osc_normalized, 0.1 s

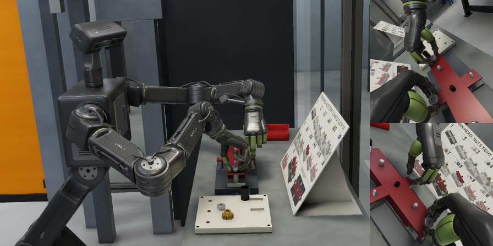R 487 -119 88, 0 0 -100, 94 34 0, 16, tips 15 31 124, 25 63 126, 6 62 124, -10 40 63, -21 39 57. L 538 7 89, -1 2 -100, 1 100 2, 17, tips 14 -31 124, 23 -64 125, 6 -64 125, -10 -40 63, -21 -39 57. Base. Camera 526 -1689 703, -12 95 -28, 99 10 -7

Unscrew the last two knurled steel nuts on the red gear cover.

[0.000, 0.000, 0.000, -0.004, 0.000, 0.274, 0.98, 0.000, 0.000, 0.000, 0.000, 0.000, 0.000, 0.000, 0.000, 0.000, 0.000, 0.000, 0.000, 0.002, 0.003, -0.010, 0.000, 0.000, 0.000, -0.001, 0.001, 0.273, 0.95, -0.001, -0.013, -0.006, 0.000, 0.007, -0.003, 0.000, 0.008, -0.004, 0.000, 0.000, 0.000, -0.002, -0.001, -0.007, 0.000, 0.000, 0.000]
